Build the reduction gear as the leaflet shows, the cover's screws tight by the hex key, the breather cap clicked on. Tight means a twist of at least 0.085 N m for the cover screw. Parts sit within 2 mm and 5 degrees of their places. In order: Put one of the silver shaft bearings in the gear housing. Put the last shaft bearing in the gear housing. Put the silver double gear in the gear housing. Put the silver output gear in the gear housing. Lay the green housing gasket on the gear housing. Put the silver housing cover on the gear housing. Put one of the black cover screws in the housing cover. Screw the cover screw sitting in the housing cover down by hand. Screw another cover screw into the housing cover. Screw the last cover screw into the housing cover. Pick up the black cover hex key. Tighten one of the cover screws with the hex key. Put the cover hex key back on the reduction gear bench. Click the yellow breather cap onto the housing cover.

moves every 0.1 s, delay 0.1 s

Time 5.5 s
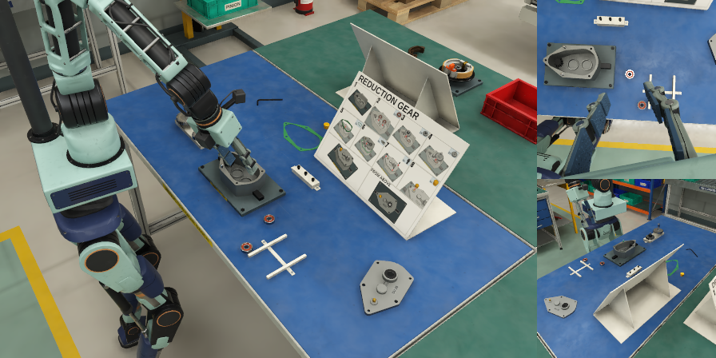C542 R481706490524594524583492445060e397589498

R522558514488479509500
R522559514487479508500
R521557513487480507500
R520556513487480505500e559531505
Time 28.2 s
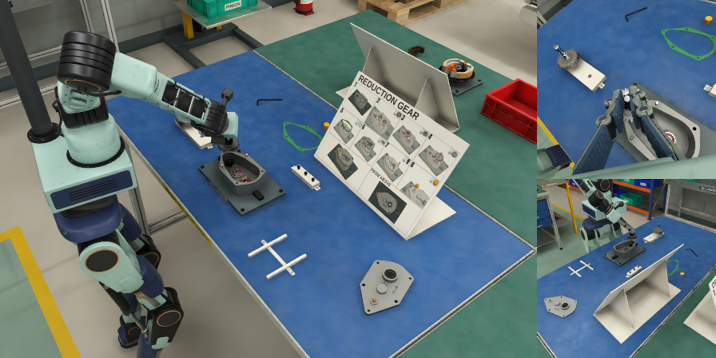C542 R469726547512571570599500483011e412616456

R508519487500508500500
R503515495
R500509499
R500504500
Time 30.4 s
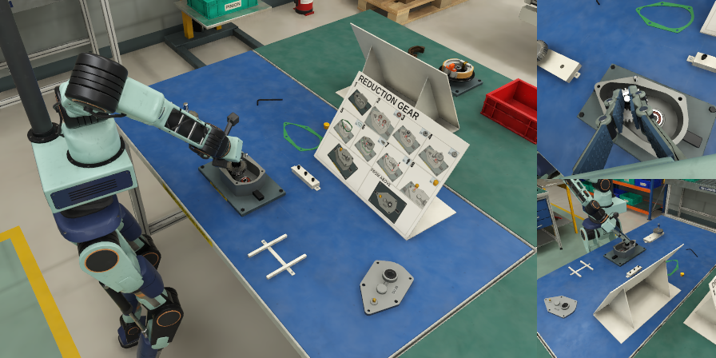C542 R472740542516573567597500476011e419624453

R500505500
R500505500
R500504500
R500502499
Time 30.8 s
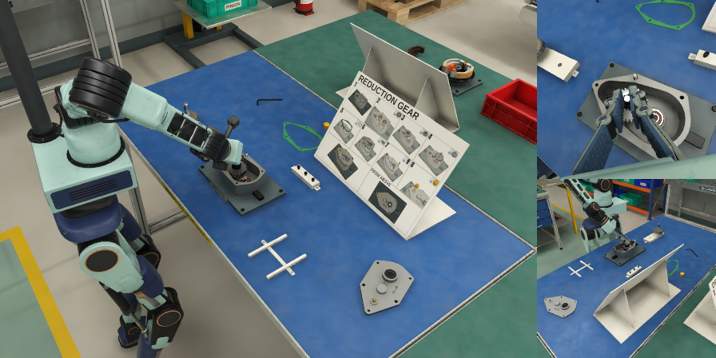C542 R472742542516573567597501475011e421626452

hold
R500500500
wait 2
R500501500500500500519
hold
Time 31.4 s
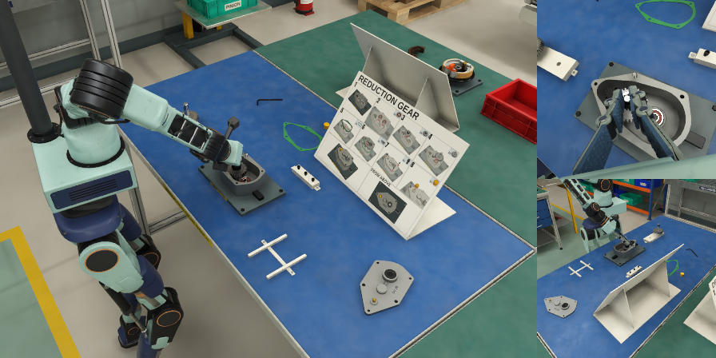C542 R472743542517573566597500475011e421626452

hold
hold
hold
hold
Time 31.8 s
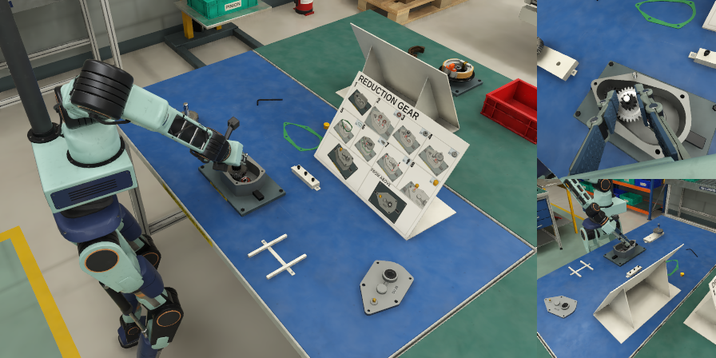C542 R472743542517573566597500475030e421626452

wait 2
R500496500
R499492501500500500534
R496486506500498500500
R491481513500495500500
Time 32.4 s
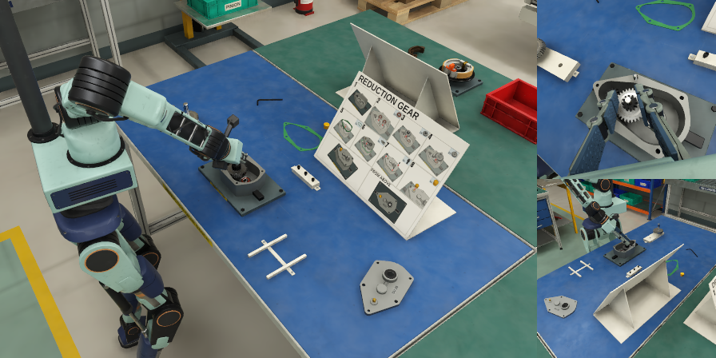C542 R471739543516573567597500477038e419623454

R483481525500490500500
R477484537500485500500e510490516
R473489545501482500500e520495519
R469492548501480500500e526497524
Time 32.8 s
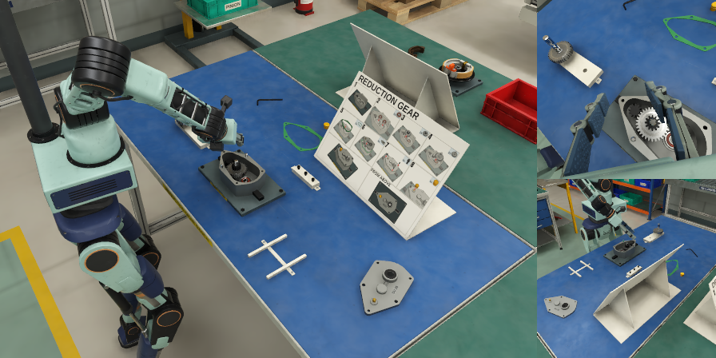C542 R462732558502573568600500497064e423618461

R468494549501480500500e529499527
R468495549501480500500e531501531
R468497548500480500500e533503535
R468499548500480500500e533505540
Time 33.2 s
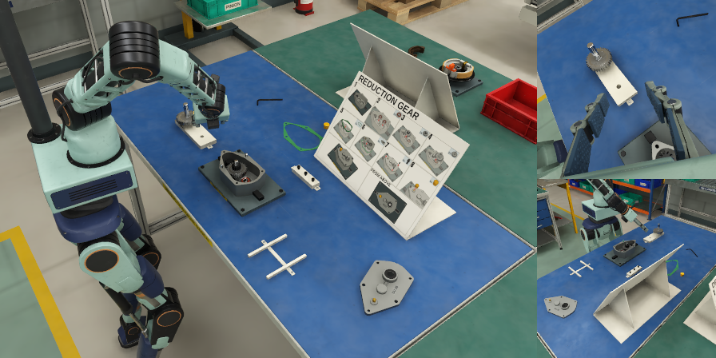C542 R448730580481573566596500527064e437617476

R469501549501480500500
R468503549501480501500
R470504546501481500500
R474504540501483500500
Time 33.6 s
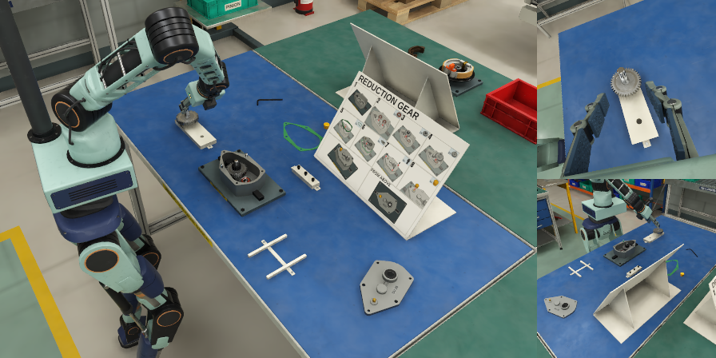C542 R434732601462572557584500555064e451621497

R481503530501488500500
R488503519500492500500
R494501509
hold
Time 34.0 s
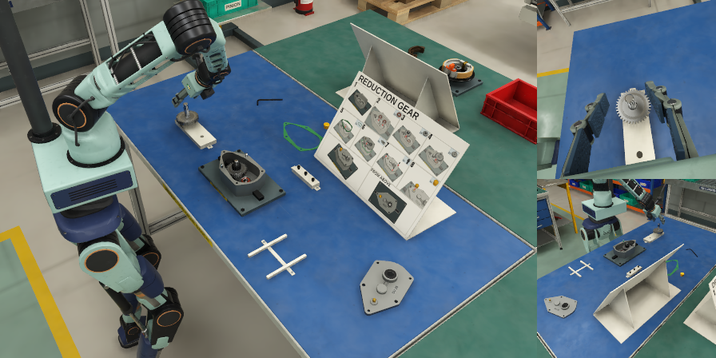C542 R428733611454572552575501566064e455623509

hold
hold
R500504501501500500469
R500509501
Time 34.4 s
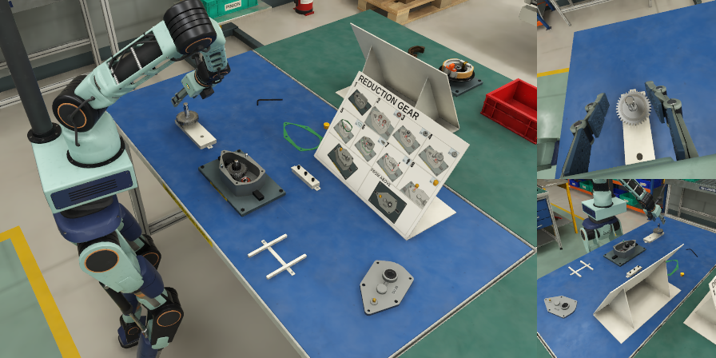C542 R428733611454572552575500566061e455624509

R500514501
R501516501
R500513501
R500508500
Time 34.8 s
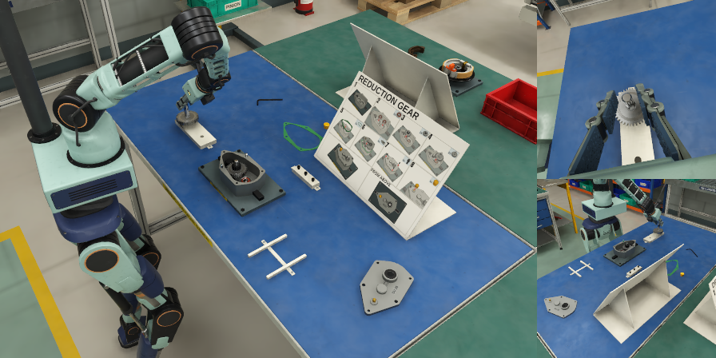C542 R428739611454572553575500566033e459629510

R500504500
hold
hold
R500500500500500500467
hold
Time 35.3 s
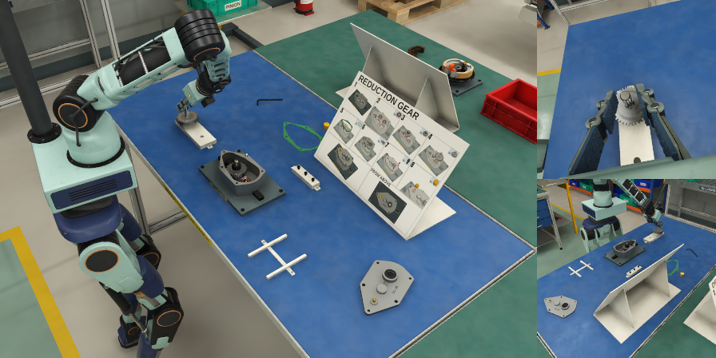C542 R428741611454572553575500566033e459629511

hold
hold
hold
hold
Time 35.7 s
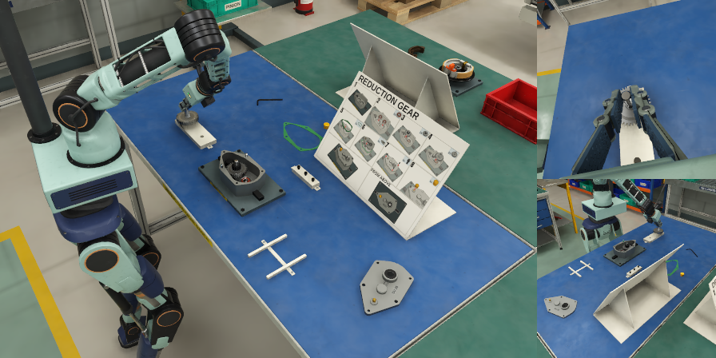C542 R428741611454572553575500566015e459629511

hold
hold
R500497500
R500493499
R501485497500497500500e495492494
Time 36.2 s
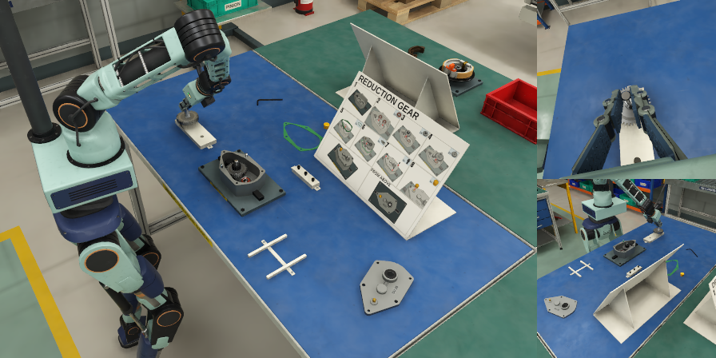C542 R428740611454572552575500566015e458628510

R503478495500493500500e494491492
R508475488500487500500e494492494
R511477483501480500500
R513481478501475500500
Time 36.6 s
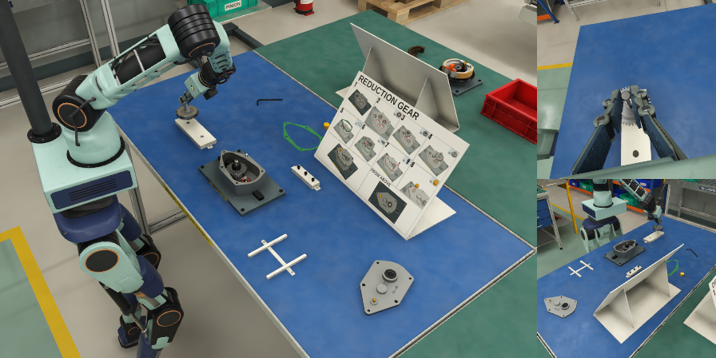C542 R430731607447572545565500576015e456625508

R515486476500473500500
R515489475500472501500
R515490475501471501500
R516491475501471500500e509515514
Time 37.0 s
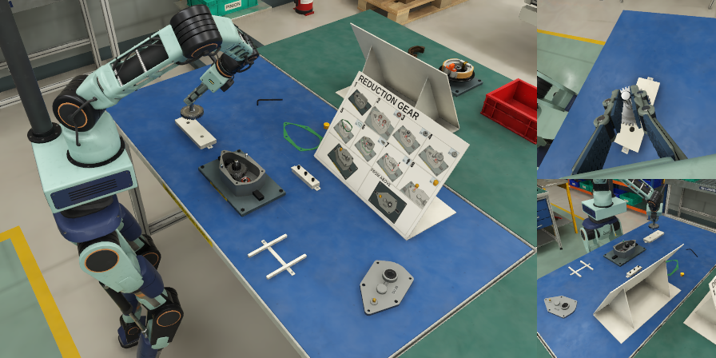C542 R437725596433572520528500596015e459629512

R516492475500471500500
R516492474500470500500
R515494475500471500500
R515494475500471500500
